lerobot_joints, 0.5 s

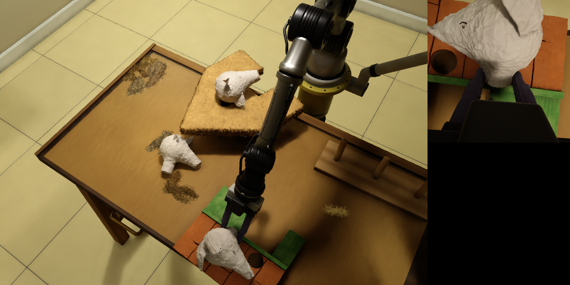R joints -4 25 41 76 -17 10 21, 569 30 48, 46 -2 -89, -2 -100 1, 38. Camera 872 216 983, -45 -33 -83, -56 83 -3
{"j1.pos": -4.2, "j2.pos": 25.4, "j3.pos": 41.5, "j4.pos": 75.7, "j5.pos": -16.5, "j6.pos": 10.4, "j7.pos": 20.5, "grip.pos": 48}

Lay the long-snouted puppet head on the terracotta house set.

{"j1.pos": -4.2, "j2.pos": 23.5, "j3.pos": 41.3, "j4.pos": 77.4, "j5.pos": -16.1, "j6.pos": 10.7, "j7.pos": 20.0, "grip.pos": 67}
